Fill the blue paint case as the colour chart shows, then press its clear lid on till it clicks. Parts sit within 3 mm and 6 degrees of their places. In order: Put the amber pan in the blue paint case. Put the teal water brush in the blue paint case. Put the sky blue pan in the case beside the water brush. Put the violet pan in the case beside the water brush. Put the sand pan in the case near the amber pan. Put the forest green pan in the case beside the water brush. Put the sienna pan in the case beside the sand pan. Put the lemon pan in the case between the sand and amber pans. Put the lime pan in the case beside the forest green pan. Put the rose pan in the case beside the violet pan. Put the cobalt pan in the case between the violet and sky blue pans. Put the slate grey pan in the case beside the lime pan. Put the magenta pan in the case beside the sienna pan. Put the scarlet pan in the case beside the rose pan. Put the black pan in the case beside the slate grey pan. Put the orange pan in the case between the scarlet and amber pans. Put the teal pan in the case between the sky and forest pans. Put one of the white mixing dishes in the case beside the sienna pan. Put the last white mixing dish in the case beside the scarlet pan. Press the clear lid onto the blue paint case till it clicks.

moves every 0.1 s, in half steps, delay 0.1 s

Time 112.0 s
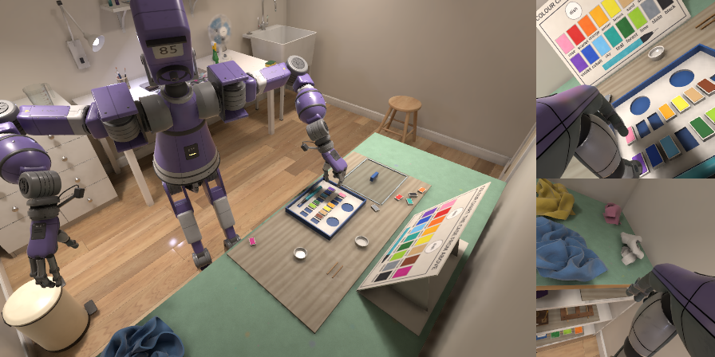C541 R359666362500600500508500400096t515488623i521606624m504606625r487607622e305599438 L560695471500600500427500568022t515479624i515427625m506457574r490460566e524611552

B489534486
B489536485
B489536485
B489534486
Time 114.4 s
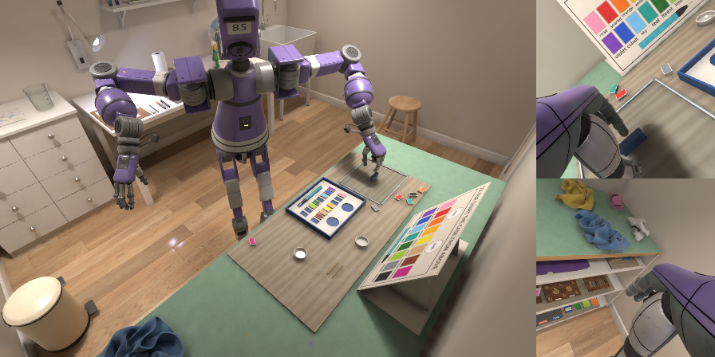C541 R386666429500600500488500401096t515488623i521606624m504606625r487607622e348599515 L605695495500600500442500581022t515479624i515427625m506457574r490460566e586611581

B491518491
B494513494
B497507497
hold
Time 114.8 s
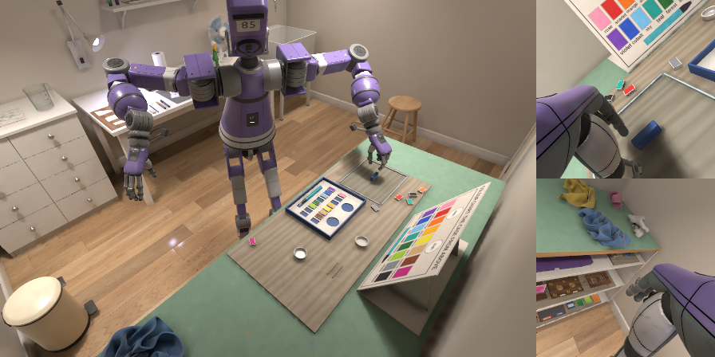C541 R390666438500600500485500401096t515488623i521606624m504606625r487607622e355599525 L611695498500600500444500583022t515479624i515427625m506457574r490460566e594611585

hold
hold
hold
hold
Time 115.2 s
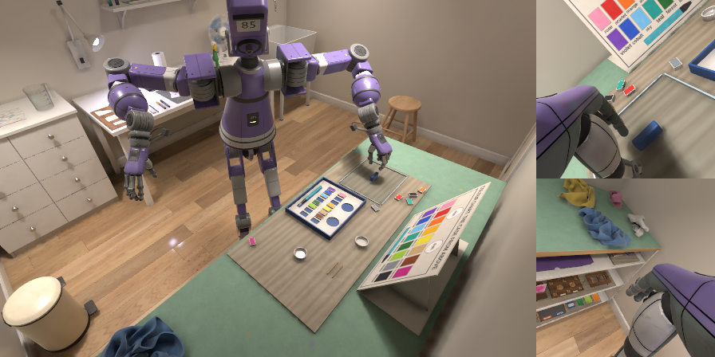C541 R390666437500600500485500401096t515488623i521606624m504606625r487607622e355599525 L610695497500600500444500583022t515479624i515427625m506457574r490460566e594611585

hold
hold
L497500488500502500500
L492502475500504500500
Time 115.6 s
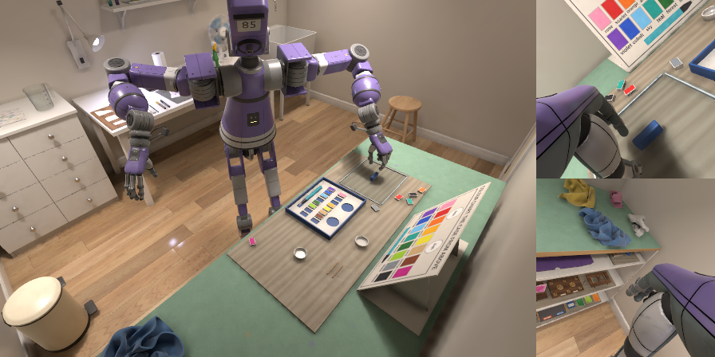C541 R390666437500600500485500401096t515488623i521606624m504606625r487607622e355599525 L611695498500600500444500583022t515479624i515427625m506457574r490460566e594611585

L488502457500506500500
L486502438500508500500
L480504420500508500500
L475504407500508500500
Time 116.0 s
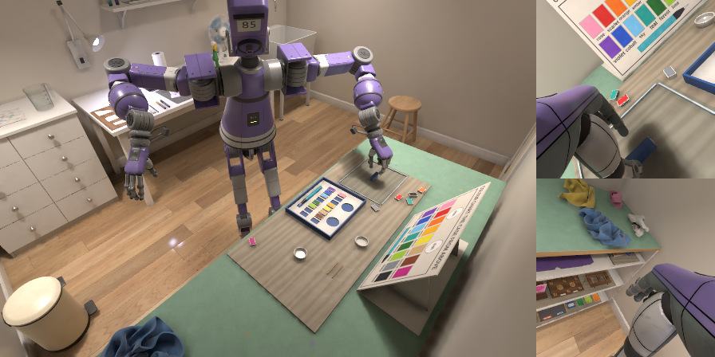C541 R390666438500600500485500401096t515488623i521606624m504606625r487607622e355599525 L608695489500600500448500585022t515479624i515427625m506457574r490460566e597613577

L475502403500508498500
L477502405500508500500
L475504403500510500500
L475504409498508498500
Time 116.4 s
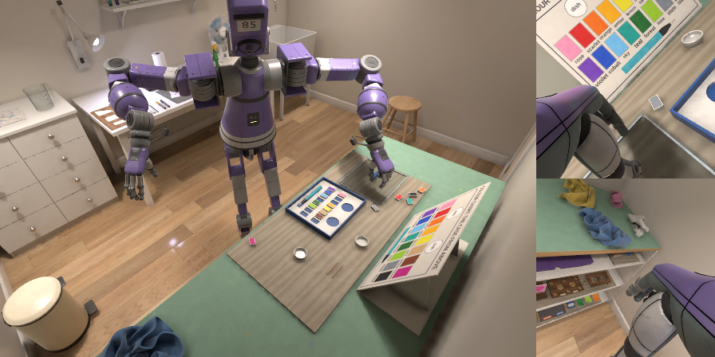C541 R390666437500600500485500401096t515488623i521606624m504606625r487607622e355599525 L603696468499600500453499588022t515479624i515427625m506457574r490460566e602616557

L478504417498508498500e498504419
L481506428500508500500
L487508448500508500500
L491512467
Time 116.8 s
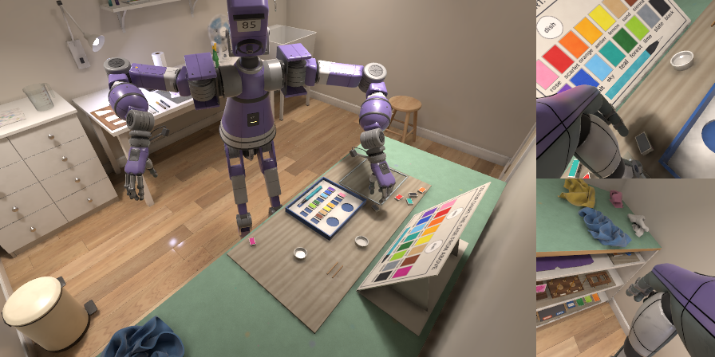C541 R390666437500600500485500401096t515488623i521606624m504606625r487607622e355599525 L599697450500600500459499591022t515479624i515427625m506457574r490460566e602618540

L497512486498502500500
L500510496
hold
hold
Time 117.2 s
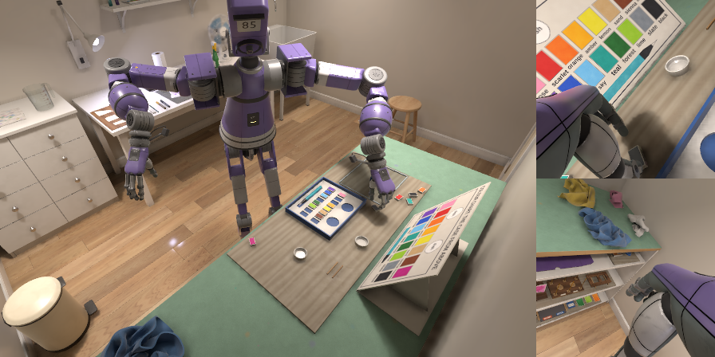C541 R390666437500600500485500401096t515488623i521606624m504606625r487607622e355599525 L598700445500600500461500592022t515479624i515427625m506457574r490460566e601619535

hold
L504516504
L507532509
L505534507
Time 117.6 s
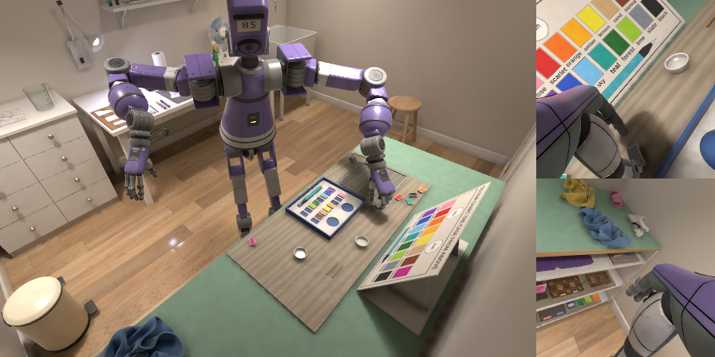C541 R390666437500600500485500401096t515488623i521606624m504606625r487607622e355599525 L598702446500600500461500592022t515479624i515427625m506457574r490460566e601619535

L502526502
L500514500
hold
L500500500
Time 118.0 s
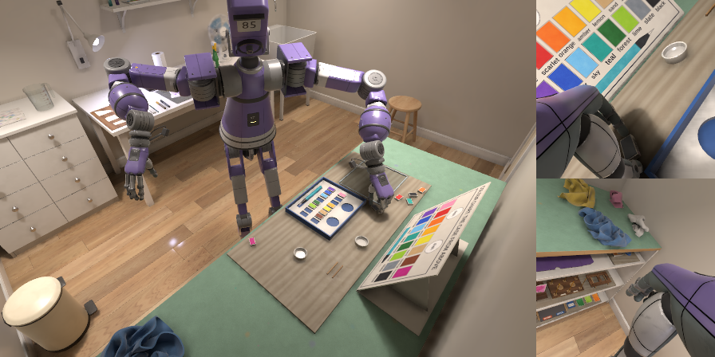C541 R390666437500600500485500401096t515488623i521606624m504606625r487607622e355599525 L599707447500600500461500592022t515479624i515427625m506457574r490460566e601622534

hold
Lt500497500i500502500
Lt500492500i500508500
Lt500499500i500501500
Lt500494499i500505499m500500499r500500498
Lt500499500i500502500m500499500r500500499
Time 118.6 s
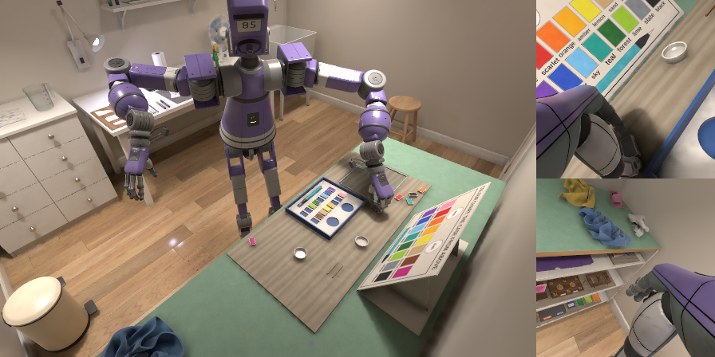C541 R390666437500600500485500401096t515488623i521606624m504606625r487607622e355599525 L599707447500600500461500592016t515474624i515431625m506457574r490460566e601622534

Lt500494499i500507499m500500498r500500498
L500498500t501494499i501507499m500500497r500500497
L500486500t500493498i501508498
L498472500500498500500m500500497r500500497
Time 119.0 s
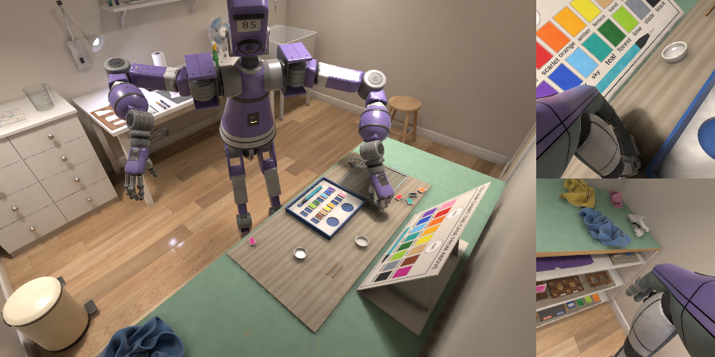C541 R390666437500600500485500401096t515488623i521606624m504606625r487607622e355599525 L599707447500600500461500592014t515474624i515432625m506456572r490460564e601622534

L488460499500496500500m500500497r500500497
L476456500502494500500t501493499m500500497
L454460499500490500500m500500497r500499497
L434474499500486500500e496494480
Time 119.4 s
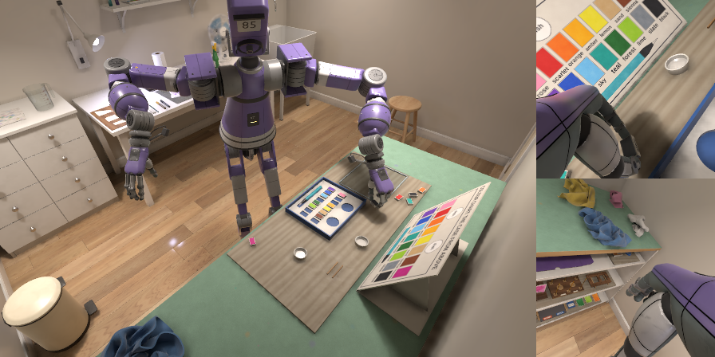C541 R390666437500600500485500401096t515488623i521606624m504606625r487607622e355599525 L596699446500600500459500591014t515474624i515433625m506456568r490460560e601619536

L416488498500484500500i501506499m500500497
L404494497500484500500m500499498r500499499
L398502498502486500500
L400500496500486500500e478514436
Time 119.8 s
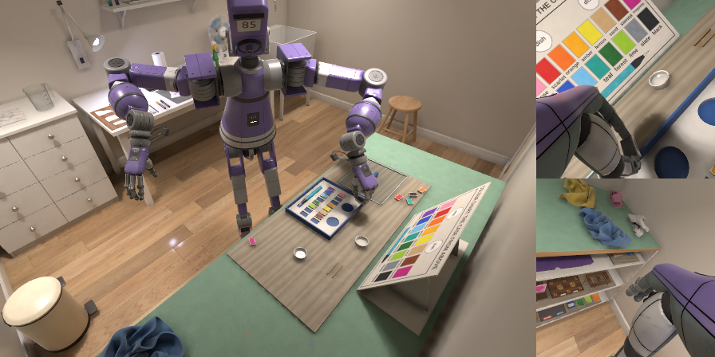C541 R390666437500600500485500401096t515488623i521606624m504606625r487607622e355599525 L576695446500600500448500585014t515473624i516433625m506456565r490458558e599621527

L398502498500484500500e473514429
L400500498500484500500e465518426
L398500498502486500500e457522423
L400502498502486500500e449524423
